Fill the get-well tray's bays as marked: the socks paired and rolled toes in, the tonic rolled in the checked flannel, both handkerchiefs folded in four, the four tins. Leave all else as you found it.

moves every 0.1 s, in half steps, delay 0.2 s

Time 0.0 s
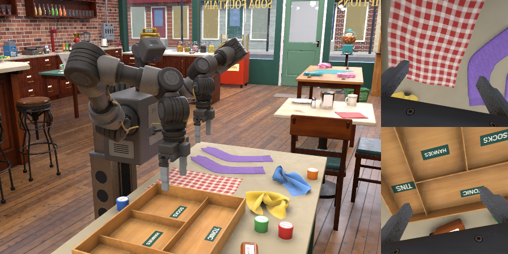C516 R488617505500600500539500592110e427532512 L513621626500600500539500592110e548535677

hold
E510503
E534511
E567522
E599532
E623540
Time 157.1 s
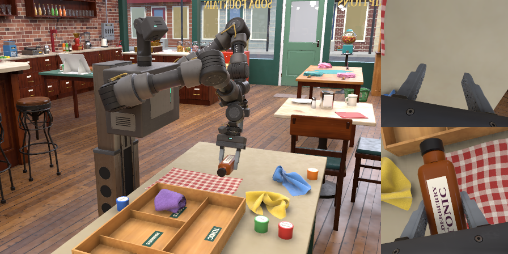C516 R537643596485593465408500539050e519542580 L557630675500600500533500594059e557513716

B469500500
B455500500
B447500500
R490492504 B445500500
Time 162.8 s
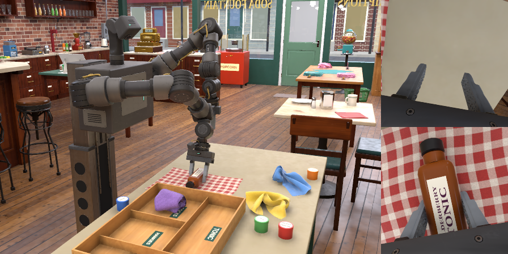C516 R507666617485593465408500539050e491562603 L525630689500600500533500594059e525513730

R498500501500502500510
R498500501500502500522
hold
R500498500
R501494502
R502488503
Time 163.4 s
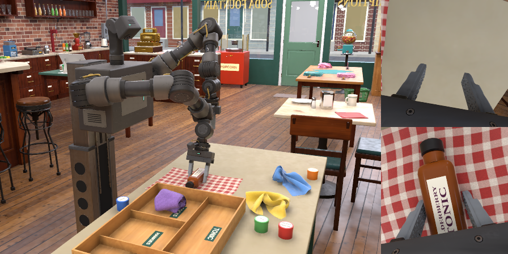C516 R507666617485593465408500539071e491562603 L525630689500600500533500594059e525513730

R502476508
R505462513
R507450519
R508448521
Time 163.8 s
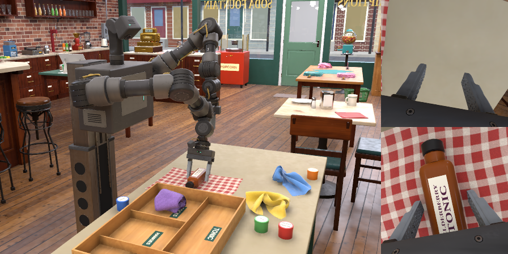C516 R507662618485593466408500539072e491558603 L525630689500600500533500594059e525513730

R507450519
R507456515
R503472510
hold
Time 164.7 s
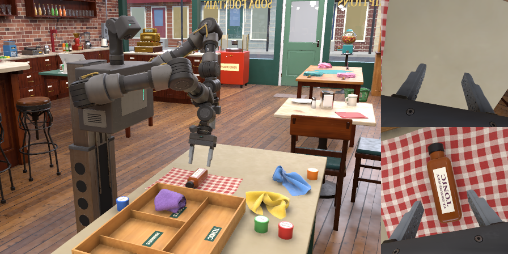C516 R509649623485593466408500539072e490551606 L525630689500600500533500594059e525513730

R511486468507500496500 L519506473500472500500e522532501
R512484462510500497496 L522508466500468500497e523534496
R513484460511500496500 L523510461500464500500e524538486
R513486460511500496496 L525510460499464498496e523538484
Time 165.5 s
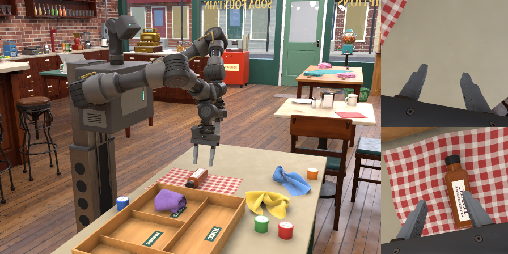C516 R513645610490597477408500539055e486545586 L533633677500600500493500600054e533527726

R516496460510500497500 L521514450499464498500e513536464
R518498464509500495497 L523516449499464498500
R518498464509500495500 L522516447499462498500
R519498465510500497500 L523516444500462500496
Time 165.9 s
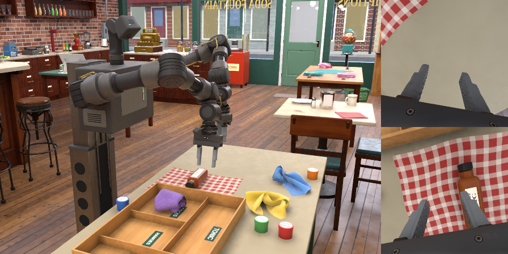C516 R516643603493598483408500539052e483544578 L537636668500600500471500596051e536534721

R517502466508500498500 L521514445500464500500
R518504468507500496496 L521512445499464498500
R517504471507500496500 L519512446499464498500
R517504471507500496500 L519512446499464498496
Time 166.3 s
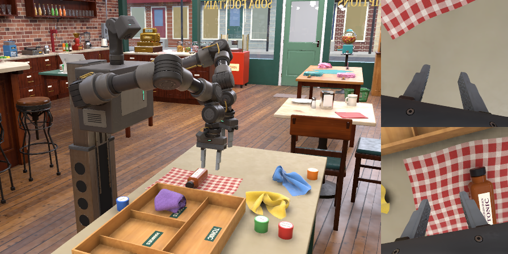C516 R520643596495599489408500539049e480545571 L541639657500600500446499584047e536539710

R519508470508500498500e491504482 L518514445500464500500
R519510470508500498497 L518514445500464500500
R519510470505502497500 L518518440500464500500
R519514473505502497500 L516520437499464498497
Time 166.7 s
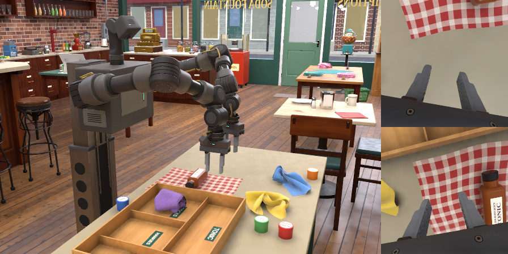C516 R524645589498600495408500539042e478546565 L546642644500600500424499565043e535546697

R520522474505500497500 L513530429499466498500
R522530475505500497500 L511540426499470498500
R519550481 L504560432500482500500
R515566491502500499500 L500572449
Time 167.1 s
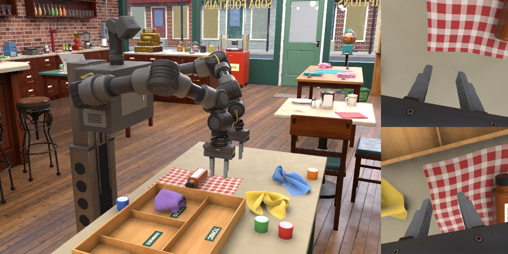C516 R528648584499600498408500540042e477549563 L549646633500600500411500546040e532551687

R508564498e510560501 L497568467499500498500
R505548501 L499548482
R501526502 L498524492
L498508497
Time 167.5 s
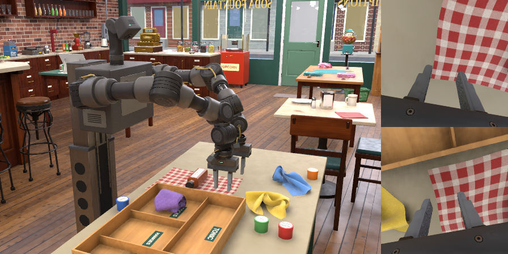C516 R531661581500600500408500540042e480561563 L549661621500600500408499539040e525566673

hold
hold
hold
hold
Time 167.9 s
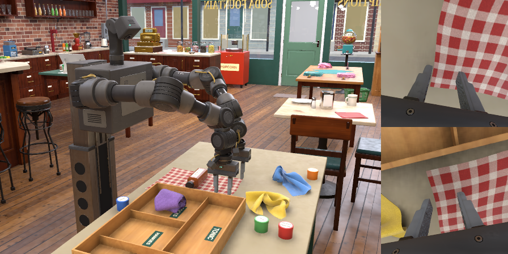C516 R531663581500600500408500540042e480562563 L548663620500600500408500539040e525567672

hold
L501500502
hold
L501500502
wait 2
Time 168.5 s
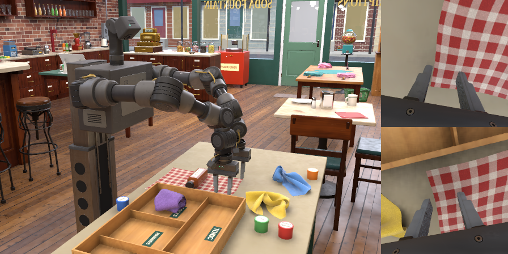C516 R531663581500600500408500540042e480562563 L549663621500600500408500539040e525567672

L498500501
R497504499 L498504501
R496508500 L498508501
R495512503 L497512502
R497510502 L497512502
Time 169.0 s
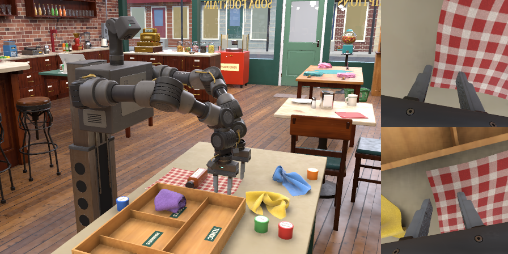C516 R531663581500600500408500540042e480563563 L549663621500600500408500539040e525567673

R497510502 L498512501
R498510501 L498510501
R498512501 L498510501
R500512500 L500512500
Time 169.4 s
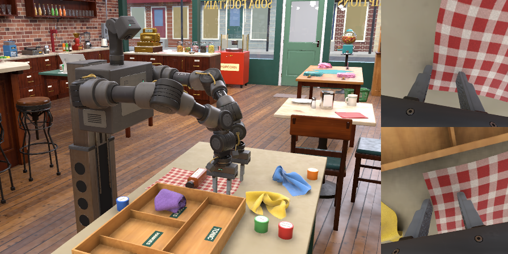C516 R530666582500600500408500540042e480564563 L548666621500600500408500539040e525569673

R500512500 L500512500
R500512500 L499512498
R498512501 L500512500
R500498500500500500497 L500500500
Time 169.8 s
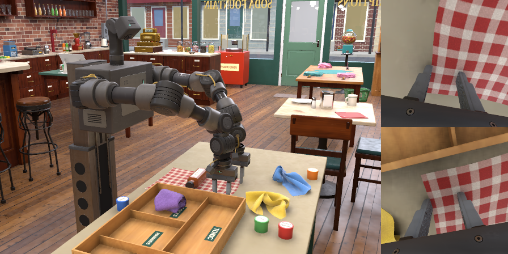C516 R530668581500600500408500540042e480566563 L548668621500600500408500539040e525570672

hold
hold
hold
hold
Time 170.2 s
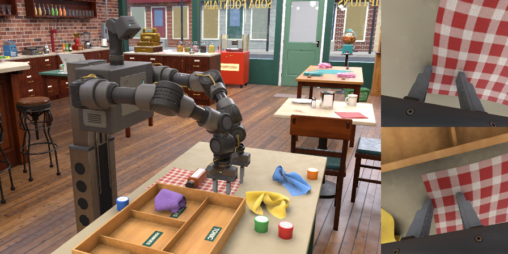C516 R530668581500600500408500540039e480566563 L548668621500600500408500539040e525570672

hold
R498500501500500500491 L498500501500500500490
R495500503 L494502501
R490500503500500500490 L490502503500500500490
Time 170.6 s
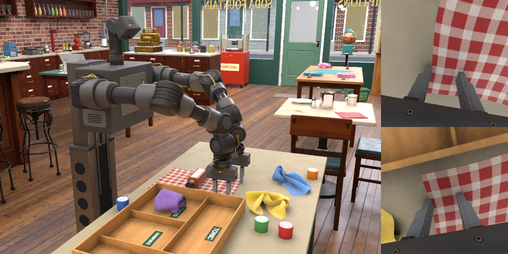C516 R530668581500600500408500540032e480566563 L548668621500600500408500539040e525570672

R489500504 L489502504500500500490
R490500503500500500490 L490502506500500500490
R490500503 L491502505501500502490
R490500503500500500491 L491502505501500502490
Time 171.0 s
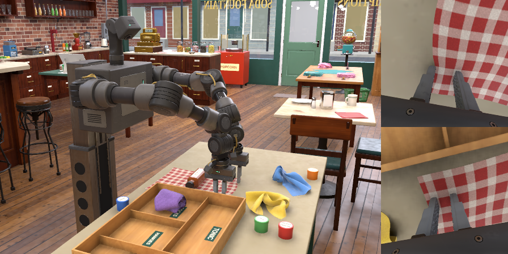C516 R528668582500600500408500540013e479566562 L546668622501600500408501539030e526570673

R491500505 L489502504500500500490
R493500504 L490502503500500500492
L497504502500500500495
R498502501 L498502501
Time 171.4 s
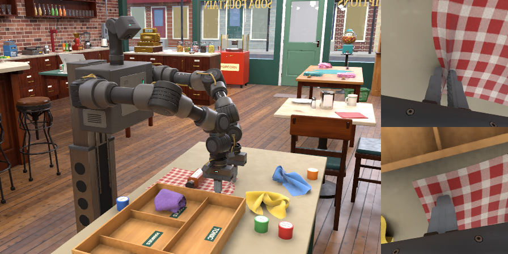C516 R526668583501600500408501540000e479565561 L544668623500600500408500539008e527569675

R500504500
R500506500
hold
L500504500
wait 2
